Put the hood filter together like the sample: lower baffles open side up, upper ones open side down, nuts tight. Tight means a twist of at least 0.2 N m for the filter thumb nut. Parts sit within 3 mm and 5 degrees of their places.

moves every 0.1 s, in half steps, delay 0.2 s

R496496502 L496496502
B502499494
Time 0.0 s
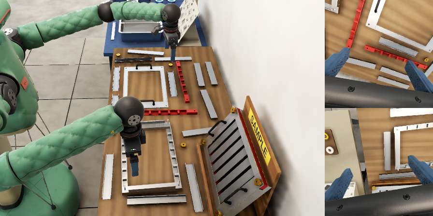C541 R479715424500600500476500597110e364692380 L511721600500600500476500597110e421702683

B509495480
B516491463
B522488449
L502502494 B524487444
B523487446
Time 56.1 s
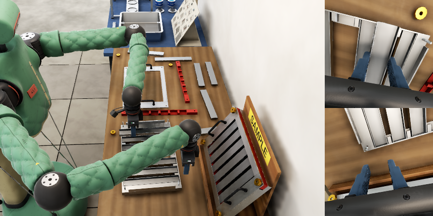C541 R528770460500600500494500600036e419714394 L471776513498600501488499599035e462715641

L507528434498500502500
L504530460498500502500
L501524484
L500510498500500500500
hold
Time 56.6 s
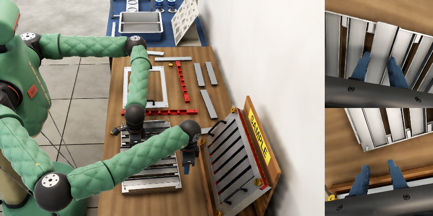C541 R528770460500600500494500600036e420714395 L473784495496600500488500599035e464721621

L498496502
hold
hold
hold
R499496506 L499496506
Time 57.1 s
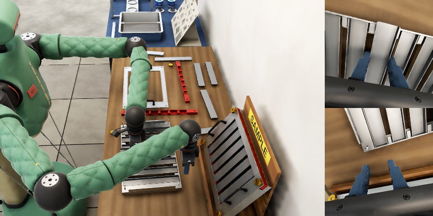C541 R528770460500600500494500600036e419714394 L473785494496600500488500599035e464722620

L498496508
hold
hold
hold
L502504498500498500500
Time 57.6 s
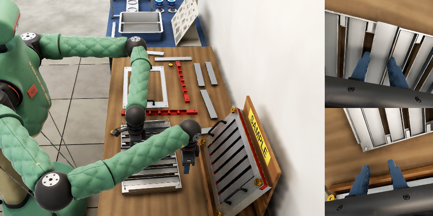C541 R529770461500600500494500600036e420714395 L474784495496600500488500599035e464722621

L507512497
L508512500
L506506501
L502504502498500498500
R497494504 L500506502
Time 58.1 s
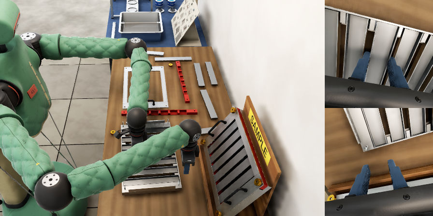C541 R529770461500600500494500600036e420714395 L475787495495600500487500599035e464723620

L498508502501500496500
L498510502501500496500
L498512502501500496500e500504490
L497512504501500496500
L497506504
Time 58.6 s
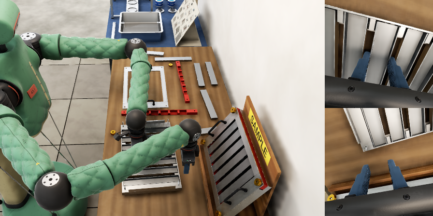C541 R529770461500600500494500600036e420714395 L475791495498600500488500599035e464724620

L498502502498500498500
L498498502
hold
L498498502500500500514
L498498502500500500505
hold
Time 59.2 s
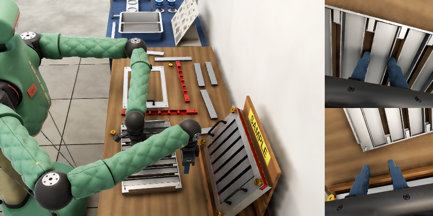C541 R529769461500600500494500600036e420713395 L475792495500600500488500599035e464724620

hold
L498492502
L498474502
L498456508500498500496
L508440532500490500500
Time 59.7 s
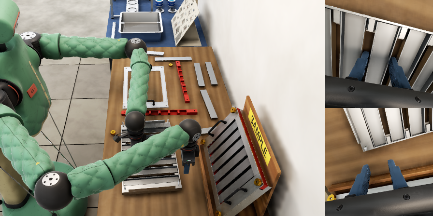C541 R529769461500600500494500600036e420713395 L475792495500600500488500599040e464724620

L518438561500484500500
L529448587500476500500
L533466600500472500500
L536476605500470500500
L536482605500470500500
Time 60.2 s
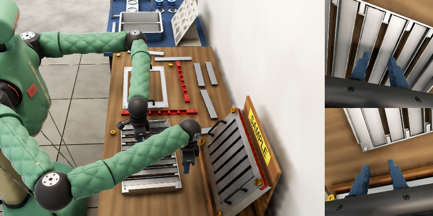C541 R529769461500600500494500600036e420713395 L480778508500600500474500597036e463716636

L536488607502470500500
R497496504 L536492607502470500500
R494496521 L534492605500470500500
R489496543 L536494607500470500500e475504575
R486496573 L535496609500470500500e471500576
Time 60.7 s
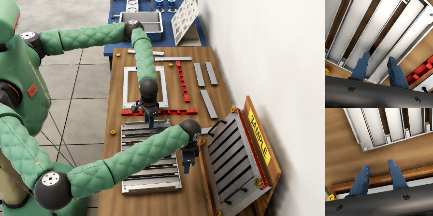C541 R529769461500600500494500600036e420713395 L489775533500600500451500587036e459715656

R481496594e541502539 L534496607500470500500
R479498604e544500544 L534498605500470500500
R479494608e547498548 L536494605500470500500
R479498606e547504550 L534500605502470500500
R478496610e552504557 L536496607502470500500
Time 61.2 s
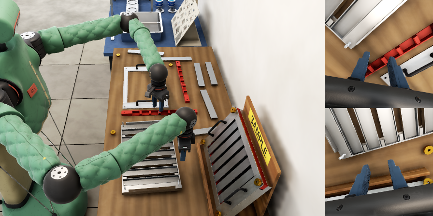C541 R525769480500600500494500600036e426712401 L499774562500600499429500570036e450714678

R479496606e551506559 L536498605500470500500
R479498608e549502561 L536496605500470498500
R478496610 L536498607500470498500
R478496610 L534496607500470500500
R479496608 L534496605500470500500
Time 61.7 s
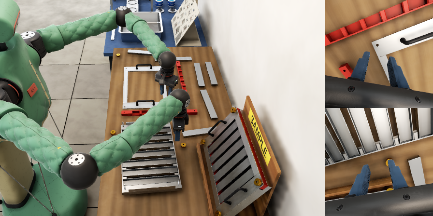C541 R519770512500600499494501600036e439711416 L510775592500600500411500545036e437715698

R479498608e548504575 L536498607502470500500
R479496606e546502576 L534498605502470500500
R479496606e544502578 L536496605500470500500
R477500606e544504586 L536496605500470498500
R477502606e542508588 L535498603500470498500
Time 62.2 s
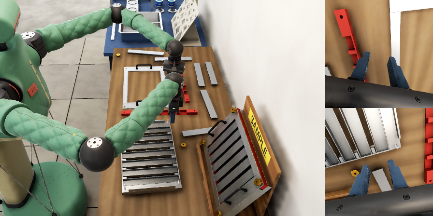C541 R515769537500600499494501600036e448710430 L519775617499600500402499522036e430715708

R480506602e537512583 L533496598502470498500
R482510592e533514580 L532494594502472500500
R485518564e524518562 L525496570500478500500
R490520539 L517496548500486498500
R495514515 L507496524502492498500
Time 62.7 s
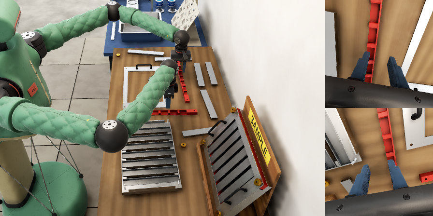C541 R509772567500600499494501600036e458711452 L529775647499600500400499493036e422716716

hold
L498494498500500500500
hold
hold
hold
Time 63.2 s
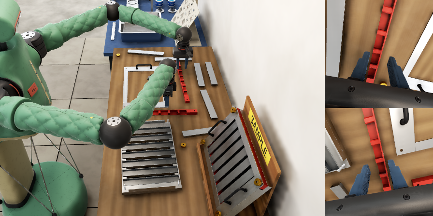C541 R509775570500600499494501600036e459712454 L531775652500600500401500488036e421716716

hold
R497498495 L497496495
R497498493 L498496491
hold
hold
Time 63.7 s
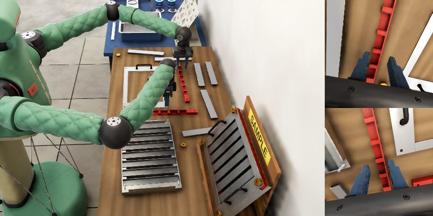C541 R509775570500600499494501600036e459712454 L531775652500600500401500488036e421716716

hold
R482496498
R466500497
R458524496
R460550496
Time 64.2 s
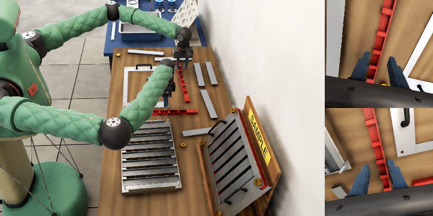C541 R507775570500600499494501600036e458712453 L531775651500600500401500488036e422716716

R474562497e504540503
R488562498e506536511
R496550499e506532513
R498534498502500500479e503528507
R496514497
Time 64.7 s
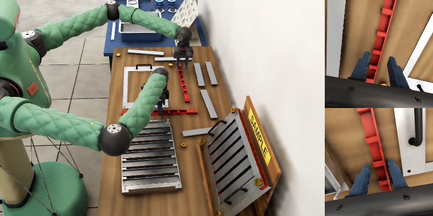C541 R500789570500600499494501600036e458718451 L531775651500600500401500488036e422716716

hold
R496498499
R498494498
R498476498
R499454494500504500500
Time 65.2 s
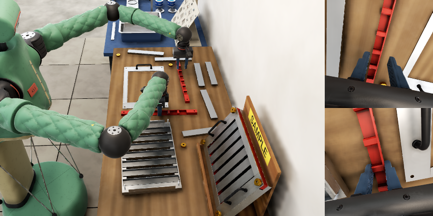C541 R500792569500600500494500600023e458720451 L531775651500600500401500488036e421716716

R502426480500512500500
R503408462500522500500e489462475 L496494497
R506408438500536500500e482462460
R510424416500548500500e474468446
R511450402500558500500e469480439
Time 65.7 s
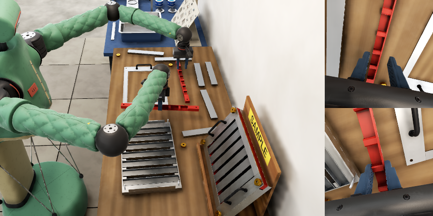C541 R501774562500600500510500599023e455711443 L531775651500600500401500488036e422716716

R515466395500564500500
R514478389500566500500
R514488391500566500500
R514496389498566500500e461502439
R514500389498566502500e461504441
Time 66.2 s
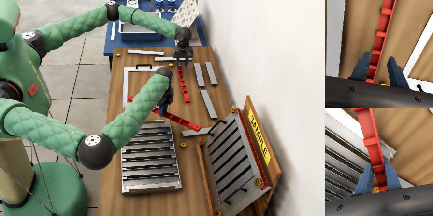C541 R505766537500600501558500581023e446708427 L531775651500600500401500488036e422716716

R514506391500566500500e460508445
R514516391500566500500e460514447
R512528398500560500500e464522454
R509536416500548500500e474526466
R505542446500532500500e485526481
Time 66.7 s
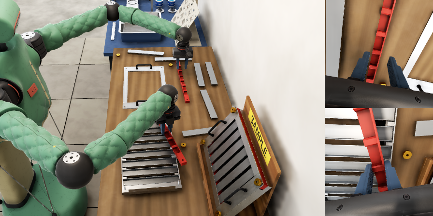C541 R509770506500600500596500527023e431709406 L531775651500600500401500488036e421716716

R501534474498514500500
R500518492498504500500
hold
hold
hold
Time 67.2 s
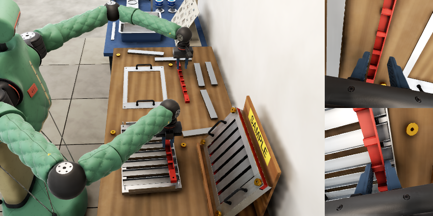C541 R510778498500600500599500513023e428712402 L531775651500600500401500488036e421717716

hold
hold
R498498502
hold
R498496502
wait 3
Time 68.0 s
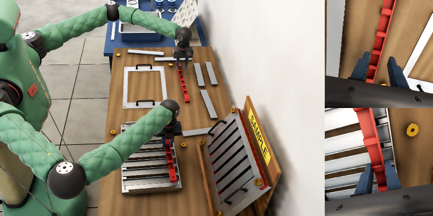C541 R510777499500600500599500513023e428712402 L531775651500600500401500488036e421717716

R500498500 L498496498
R506498501 L499496496
R508496500500502500500 L499498494
R510496500 L499498494
R510496500 L497496493
R510498500 L497496493
R508498500 L497496493
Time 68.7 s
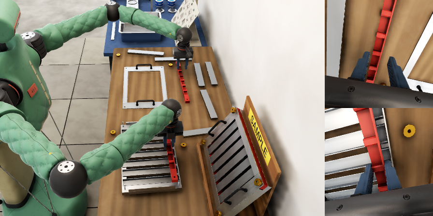C541 R512777499499600500599501512023e429712404 L531775650500600500401500488036e422717716

R508498500 L499496494
R510498502 L499496494
R510500502 L499496494
R508500502 L498498491
R504500499 L498500491
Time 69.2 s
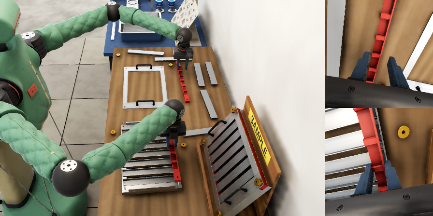C541 R515778499499600500599501512023e430713405 L531775648500600500401500488036e423717715

R500500498 L498502489
R498502500 L500502490
R498502500 L500504490
R498502500 L500506492
R498502500 L497508493
